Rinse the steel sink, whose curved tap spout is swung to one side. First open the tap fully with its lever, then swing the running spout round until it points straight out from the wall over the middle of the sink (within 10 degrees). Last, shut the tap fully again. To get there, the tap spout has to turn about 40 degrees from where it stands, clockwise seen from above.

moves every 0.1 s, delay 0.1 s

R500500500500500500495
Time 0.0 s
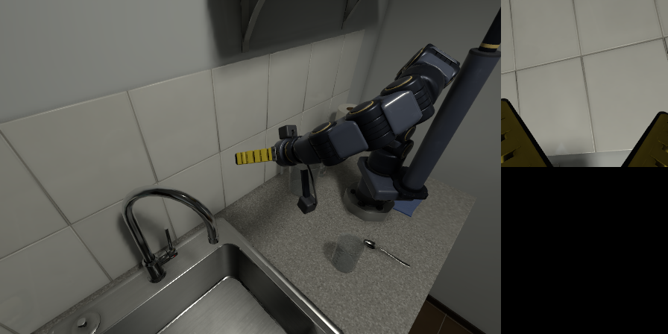C539 R509576350453561564412477458088e569532345

R496506501498503503500
R489515502494509507488
R482523503488513511500
R477529503482515514491
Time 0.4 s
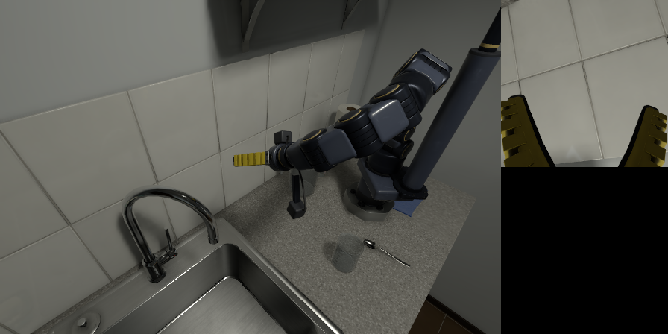C539 R506580350455562564411468468077e567534344

R475533503477515514500
R476534504473513514492
R477532504471513513500
R477531504470514511491
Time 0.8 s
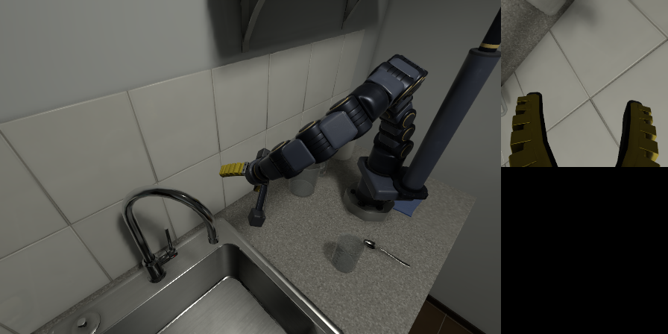C539 R495595352453573550417445503063e557538348

R477531503470514509500
R478531504470514508492
R478530503470515507500
R478529502470516506492
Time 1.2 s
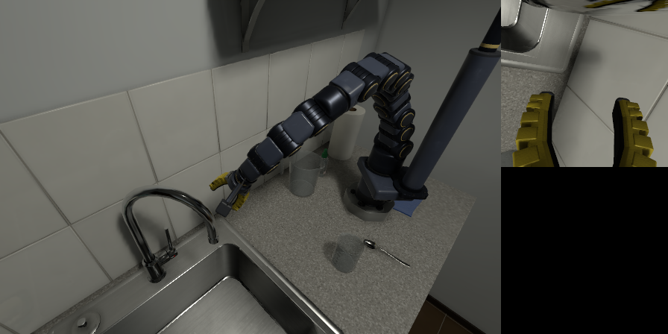C539 R485608353451584524430446546050e548541357

R478530502470516505500
R478529503469516504500
R478529502469516502500
R479530500470515500500
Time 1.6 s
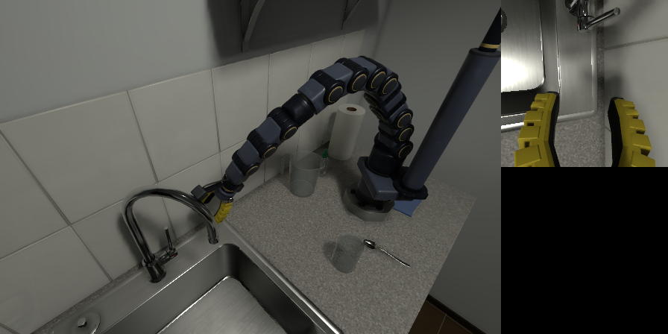C539 R475621354449586497449472581044e538547367

R478532500476514501500
R475534500484512503500
R477531499491508503500
R483523498496503503500
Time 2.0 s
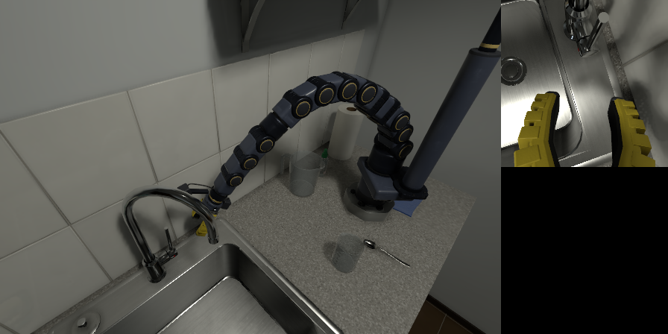C539 R463636354445581481468500595044e524562376

R491514498
R496506499
hold
hold
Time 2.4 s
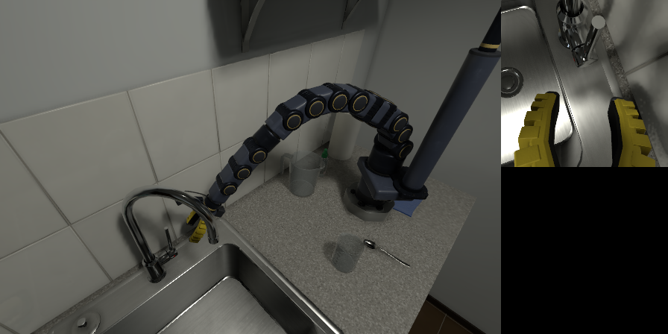C539 R461640354443580480468500595044e522567375

R499499499500500501497
R490498495499499503500
R480497492498498505496
R475496490498498506500
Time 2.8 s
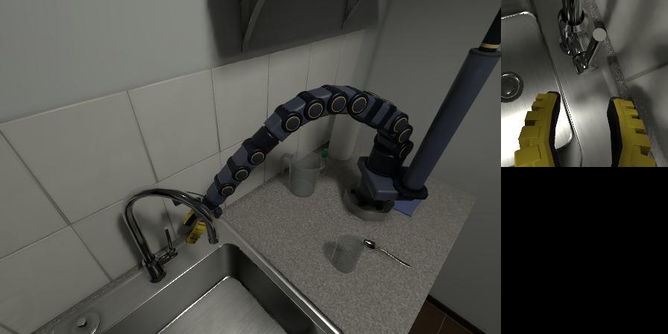C539 R456639352440577478466500594041e521569375

R473496490498498506497
R474497490498498506500
R480499490498498505500
R495501487500497502500
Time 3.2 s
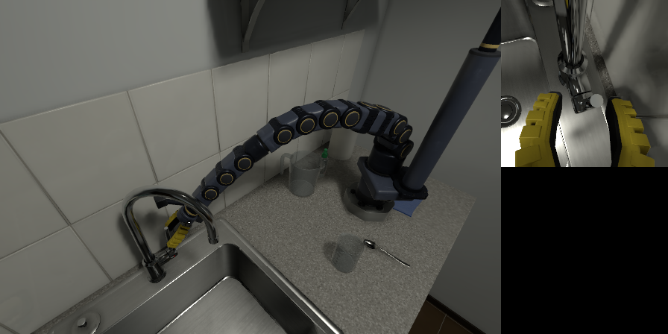C539 R447638348435572475464500593040e518575373

R509503484501497499500
R516506482501497497500
R517511481501497496500
R516513483501497496500
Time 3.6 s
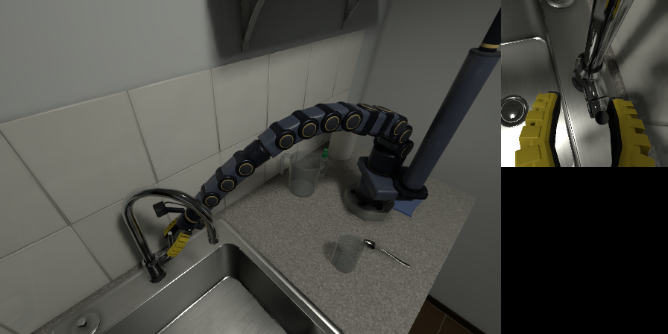C539 R450639341437573473460500592041e519576370

R513513486501497497500
R511513490501498497500
R509512492501498498500
R506510495500499498507
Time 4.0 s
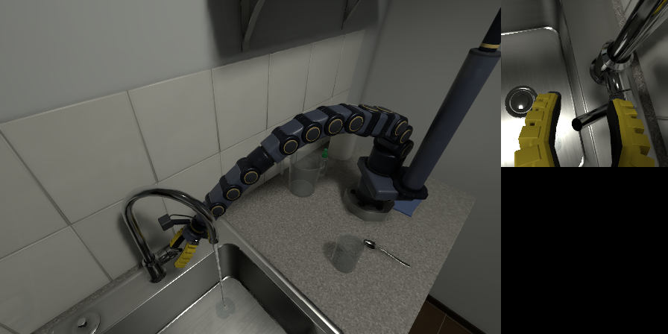C539 R454643337440575472457499590043e520577366

hold
hold
hold
hold
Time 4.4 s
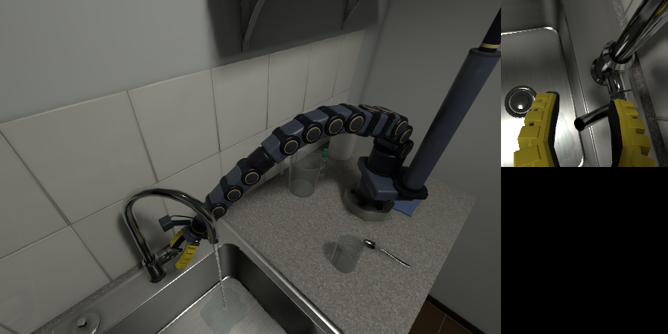C539 R454643337440575472457499590043e520577366

hold
hold
hold
hold
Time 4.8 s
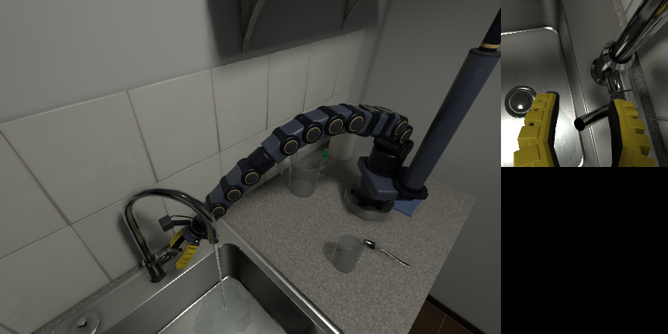C539 R454643337440575472457499590043e520577366

hold
hold
hold
hold
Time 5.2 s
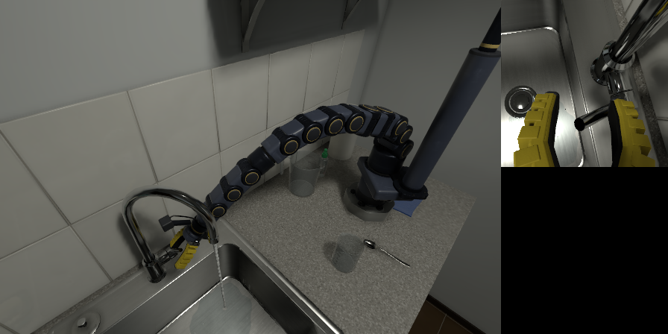C539 R454643337440575472457499590043e520577366

R504504502500499497507
R504499507500499497509
R511492512500500497500
R520485515501500497510
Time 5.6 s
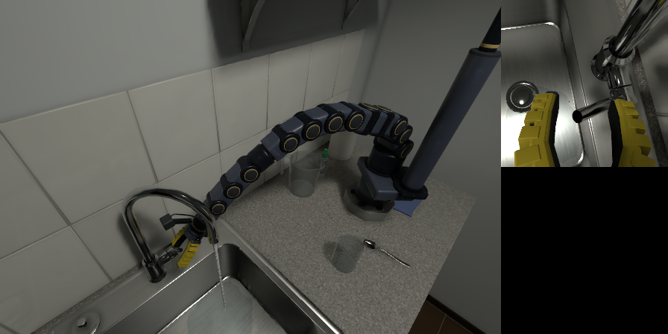C539 R455642338442577472456500590044e520576367

R530480517502499496500
R538479519503499496500
R541476516502499497500
R541474510501498498500
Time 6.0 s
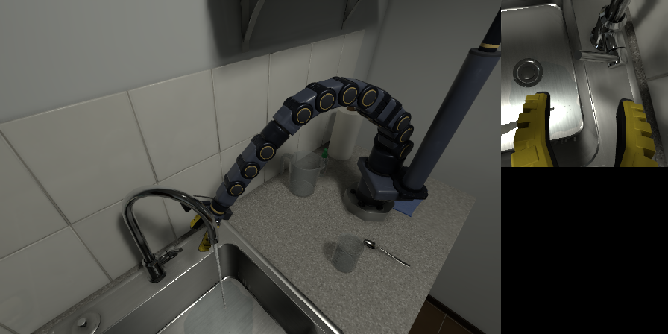C539 R470634346446580474455499589055e526562372

R539471500
R534469489500499500500
R522469479499499502500
R508469473498499503500
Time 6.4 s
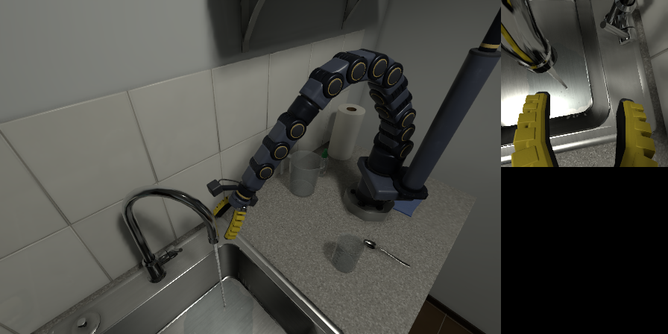C539 R486622344447581473453500588055e539547373

R496471473498499503500
R488475477498499504500
R486482484498499503500
R486486490498499503500
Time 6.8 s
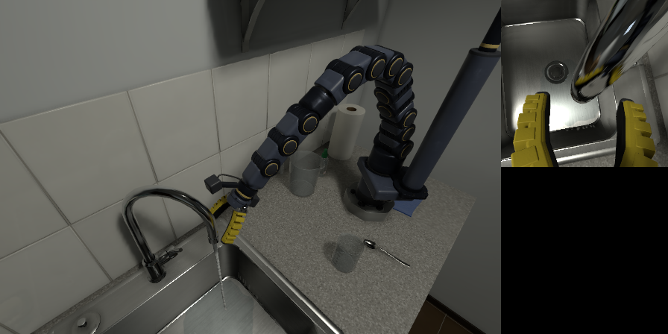C539 R483609333444576469452500588055e545541366

R492493496
hold
R499500500500500500497
hold
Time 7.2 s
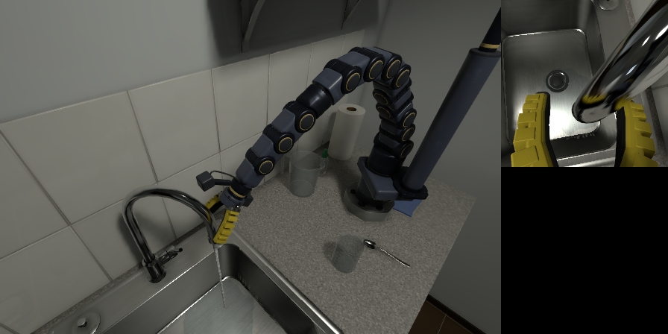C539 R481608332443575468451500587055e544541366

R500500500500500500461
hold
hold
hold
